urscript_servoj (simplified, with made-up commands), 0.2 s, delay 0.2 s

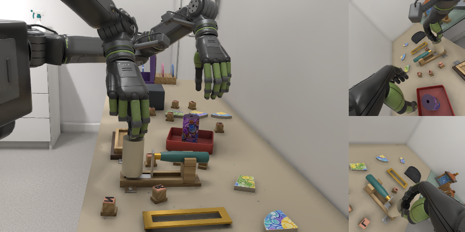R joints 136 -3 -123 99 111 -85 140, 428 -18 120, 1 1 -100, 54 -84 0, 18, tips 15 30 124, 24 63 125, 6 64 125, -10 43 56, -22 42 51. L joints 85 44 -56 80 98 -87 -27, 542 208 166, -1 0 -100, -44 90 0, 64, tips 15 -7 124, 21 -86 126, 4 -86 125, -13 -87 121, -28 -89 109. Torso joints 276. Base. Camera 615 -640 358, -16 94 -30, 98 19 6
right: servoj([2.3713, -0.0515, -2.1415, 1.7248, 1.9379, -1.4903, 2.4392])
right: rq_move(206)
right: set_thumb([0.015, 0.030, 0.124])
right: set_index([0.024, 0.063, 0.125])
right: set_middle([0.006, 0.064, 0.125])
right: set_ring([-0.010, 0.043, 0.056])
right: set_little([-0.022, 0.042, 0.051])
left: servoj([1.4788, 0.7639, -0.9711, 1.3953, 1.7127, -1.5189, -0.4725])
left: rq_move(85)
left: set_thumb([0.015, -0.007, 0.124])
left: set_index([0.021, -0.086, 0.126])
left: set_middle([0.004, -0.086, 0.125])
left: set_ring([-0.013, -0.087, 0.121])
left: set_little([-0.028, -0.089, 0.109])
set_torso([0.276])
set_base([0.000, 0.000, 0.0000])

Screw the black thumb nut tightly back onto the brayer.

right: servoj([2.0875, -0.0583, -1.9670, 1.3903, 2.0559, -1.9314, 2.9513])
right: rq_move(248)
right: set_thumb([0.018, 0.049, 0.118])
right: set_index([0.023, 0.054, 0.122])
right: set_middle([0.005, 0.054, 0.121])
right: set_little([-0.021, 0.042, 0.051])
left: servoj([1.4779, 0.7670, -0.9701, 1.4012, 1.7136, -1.5184, -0.4695])
left: set_middle([0.004, -0.087, 0.126])
left: set_ring([-0.012, -0.086, 0.121])
left: set_little([-0.028, -0.088, 0.109])
